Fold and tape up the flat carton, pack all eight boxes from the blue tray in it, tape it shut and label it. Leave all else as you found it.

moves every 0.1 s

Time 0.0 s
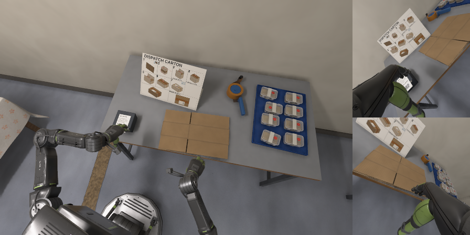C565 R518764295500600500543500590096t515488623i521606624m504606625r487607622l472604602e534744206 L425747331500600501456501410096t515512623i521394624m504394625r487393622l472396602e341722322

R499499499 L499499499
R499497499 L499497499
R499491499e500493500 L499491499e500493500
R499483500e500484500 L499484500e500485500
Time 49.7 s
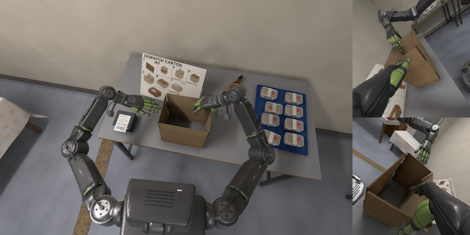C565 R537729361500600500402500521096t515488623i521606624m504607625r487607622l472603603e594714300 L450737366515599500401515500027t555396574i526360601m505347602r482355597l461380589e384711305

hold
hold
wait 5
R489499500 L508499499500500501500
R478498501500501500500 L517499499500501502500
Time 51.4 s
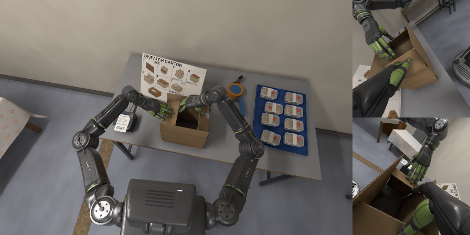C565 R517734364501600500402501522096t515483621i521606624m504607625r487607622l472603603e583715308 L467743363491600501400491501029t555396574i526360601m504343597r482355597l461380589e396708313

R489516501t501512504 L496516499
R489522501 L496509499i501497496e500500500
R491527501t500509502 Li501497496m500505506
R494526500t500507502 Lm500505507
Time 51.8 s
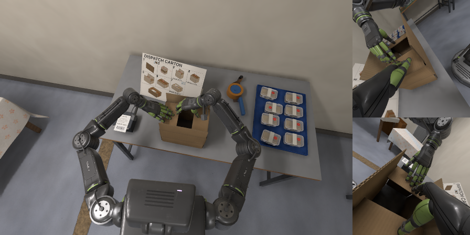C565 R513742365501600500402501522096t516490624i521606624m504607625r487607622l472603603e581719308 L466747363490600501400490501030t555396574i527359600m504343597r482355597l461380589e396709313

R497517499 L498502499i500497495m500505507
R499508499t500504501 Li500500499m500504504
R500504499t500503501 L499499499500500501500m500500499
Lm500498497
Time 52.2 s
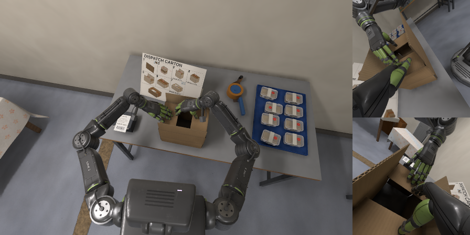C565 R512746365500600500402500522096t515491624i521606624m504606625r487607622l472603603e581721308 L466748363489599501401489501027t555396574i526360602m504348603r482355597l461380588e396709313

Rt500502500 Li500496495m500499499
hold
Rt501501500
hold
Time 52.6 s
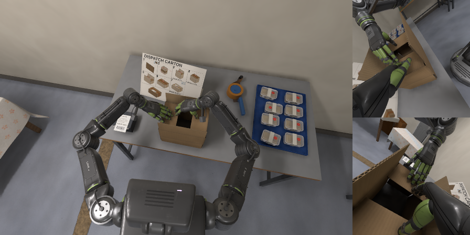C565 R512746365500600500402500522096t515489623i521606624m504606625r487607622l472603603e581721308 L465748363488599500401488501028t555396574i526359600m504347602r482355597l461380588e396709313

Rt501501500
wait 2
Rt501502500
Rt501503500
Rm499502500 L493493501500500497500
L479478504500500491500
Rt501503501 L473466501500498487500
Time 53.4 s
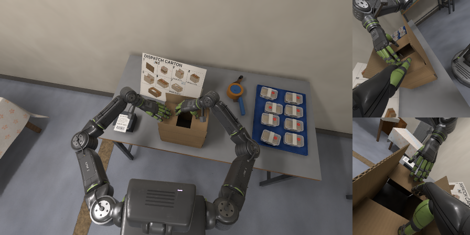C565 R512746365500600500402500522096t515490622i521606624m504607625r487607622l472603603e581721308 L462744364494600500400494501028t555396574i526359600m504347602r482355597l461380588e393709311

L480464492501492487500
L495469480501487490500
L511473469501481493500e472493478
L521476461501477494500
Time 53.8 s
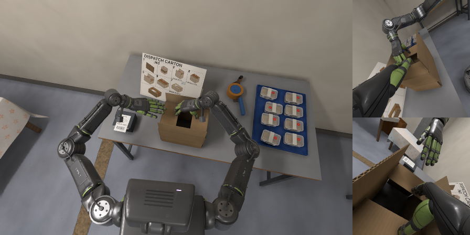C565 R512746365500600500402500522096t515489623i521606624m503606625r487607622l472603603e581721308 L459730357510600503402510482028t555396574i526359600m504347602r482355597l461380588e381707303

Rt501503501 L525478458502476494500
Rm501501500 L528483460503475494500
L534495465504476493500
L539506469506477492500
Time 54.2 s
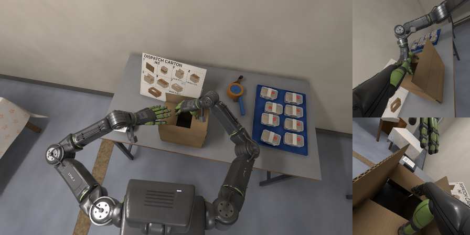C565 R512746365500600500402500522096t515490623i521606624m504607625r487607622l472603603e581721308 L472724341516598513416520449028t555396574i526359600m504347602r482355597l461379588e375703297

Rt501502500 L543511471508477491500
L545512472509477491500
Rm500500499 L546513473509477491500
Rt500503501 L542513475509478491500
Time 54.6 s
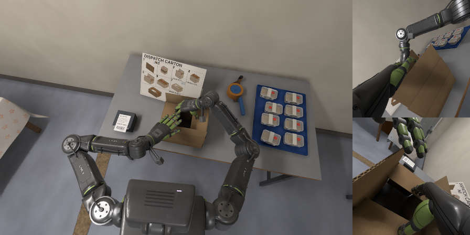C565 R512746365500600500402500522096t516490623i521606624m504607625r487607622l472603603e581721308 L491730329521593531441537428028t555396574i526359600m504347602r482355598l461379588e391708310

L534515480509482493500
Rt500503501 L523518488508487495500
Rm500499501 L511521498506494497500e522517504
Rt500502500 L504522508504498499500e502512498
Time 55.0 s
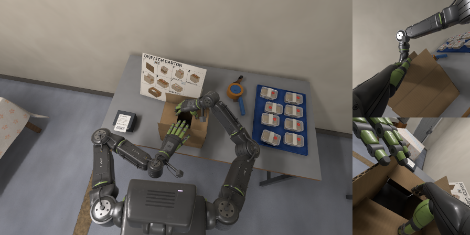C565 R512746365500600500402500522096t516491623i521606624m504608624r487607622l472603603e581721308 L502737324523586545460550423028t555396574i526359600m504347602r482355598l461379588e412717318

Rt500501500 L502517517e493507497
Rm500498501 L503514522498500501500e491503497
Rt500502501 L504516525494500502500i501500499l499499498
Rt501503501 L503520523490500503500i501504503
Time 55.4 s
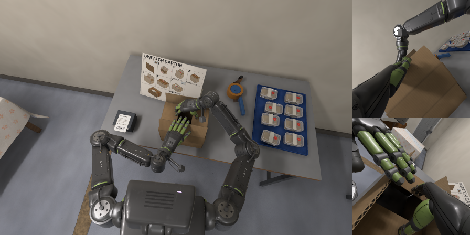C565 R512746365500600501402500522096t515490623i521606624m504607625r487607622l472603603e581721308 L504742333523586546460552424030t555396574i526355595m504347602r482355598l460376584e410718317

Rm501499501 L502526516487500503500i501502501
Rt500502500 L500531507486500503500i501504504l500503503
L498533496487500503500i501504504l500501500
L497531488489500502500i501505504l500503503e498510497
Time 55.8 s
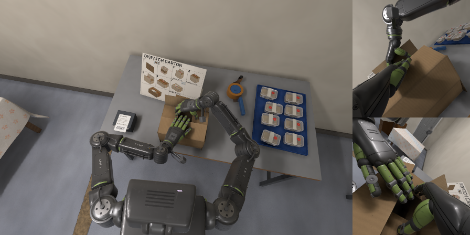C565 R512746365500600500402500521096t517491623i521606624m505606626r487607622l472603603e581721308 L504752337519592533459538417030t555396574i526355596m504347602r482355597l460377585e409721316

Rt497501500 L496530484493501502500i501505503l499501499
Rm499499500 L496524486496501501500i502502500
L497514491497500501500i501502500r501500500l499499496
Rl499502499 L498508494i501500498l500499497
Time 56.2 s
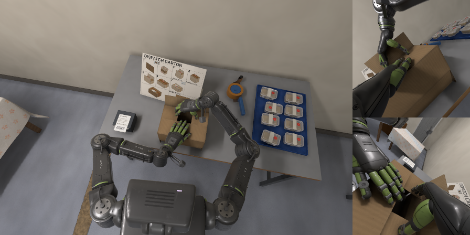C565 R512746365500600501402500522096t516491623i521606624m504606626r487607622l472603603e581721308 L503760333519594529458534416032t555396574i527355593m504343597r482351593l460377583e408725315

Li501502501m501504505l500501500
Lr500504505l500501501
Rm500500499 Li501503503r500505506l500501502
Rt498501500 Li500503504m501506507r501506507
R502495501 Li500503505m501506508r501507508l500501503
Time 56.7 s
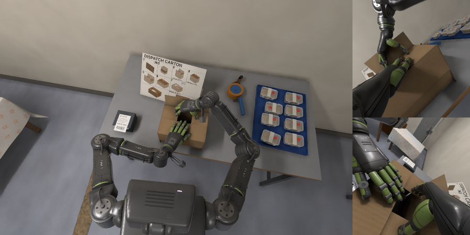C565 R512746365500600501402500522096t516492623i521606624m504607624r487607622l472605602e581721308 L503760333519594529459534416032t555396574i528355592m504343597r482351592l460376582e408725315

R502477502 Li500504505m501507508r501507508
R502460504501501500500m499499501 Li500504506m501508509r501507508
R502457505505501499500t500498501 Lm501509510r500507509
R502461505510500498500t501497501m500500501 Li499504506r500507509
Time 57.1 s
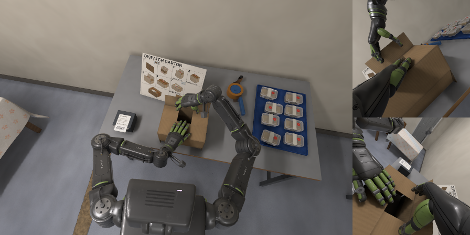C565 R513732367502600505402500522096t514490623i521606624m503606625r487607622l473605602e580715310 L503759333519594530459535416031t555396574i528355594m504344599r482352594l460376584e408725315

R502466507514500497500t501496500 Lm501509510r500509510l501502502
R502470509516500497500l498500500e504484500 Lm501509510r501510511
R502474510517500497500 Li499504506m501510510r501510511l501502502
R504478513517501496500 Li499505506m501509510r501510510l500500501
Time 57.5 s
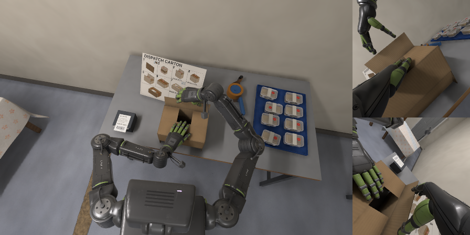C565 R514719372506595529402500522096t515488623i521606624m504606626r488607622l471605602e582708310 L503759332520593531459536416029t555396574i527356597m504346601r482354596l460378586e408726315

R504485518517500496500l501500500 Lm502509510l500500501
R505492523517500497500 Li499503504
R506496527517500497500 Li499503504r501509509l500500499
R505497525515500496500 Li499503503m501508508
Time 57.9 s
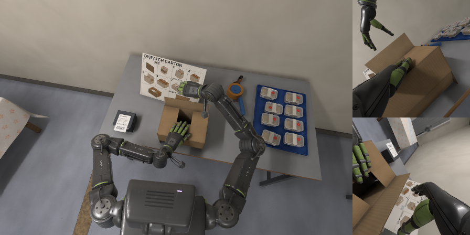C565 R517716384511585552402500522096t515488623i521606624m504606626r488607622l472605602e582708309 L503759332520593531459537417029t555396574i527357598m504347603r482355597l460378586e408726315

R502498514509500498500 Lm501507507l500499499
hold
R500500499501500500500 Li499502502m501507507
hold
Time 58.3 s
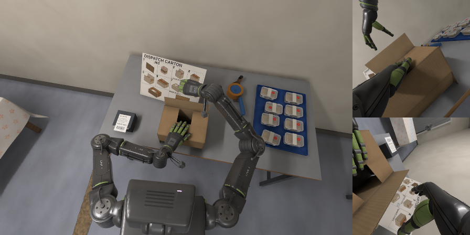C565 R517716386513582556402500522096t515488623i521606624m504606626r488607622l472605602e582708309 L503759332520593531459537417028t555396574i527358599m504348603r482356598l460377585e408726315

R500502498 Li499502501m501506506r501508508
R500511498
R499520496 Li499501500m502506506
R498520491 Li498501500
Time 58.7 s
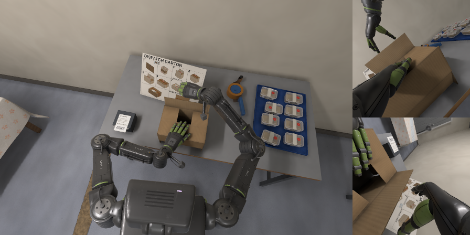C565 R517722385513582556402500522096t515488623i521606624m504606626r488607622l472605602e583711308 L503759332520593531459537417028t555396574i527358599m504348603r482356598l460377585e408726315

R497515485499500500500 Li498501500m502506505r501507508
R495512479497500501500 Li499500498m502505505
R495510477495500501500 Li499499497
R495511478492500502500 Li499499496m502506506r501508508
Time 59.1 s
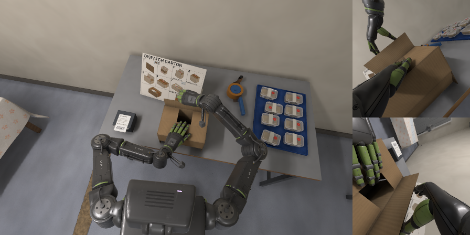C565 R515726377511585552402499522096t515488623i519606624m504606626r488607622l472605602e587715306 L503759332520593531459537417029t555396574i527357597m504347602r482355597l460377585e408726315

R495513480488500502500e501501499 Li499498496m502506506
R496516483485499502500i503499500e500500500 Li499498495m501506506r501508508
R496518486483499503500 Li500499498m501506507r501508508
R497519489482500503500t502501501 Li501502503m501507507
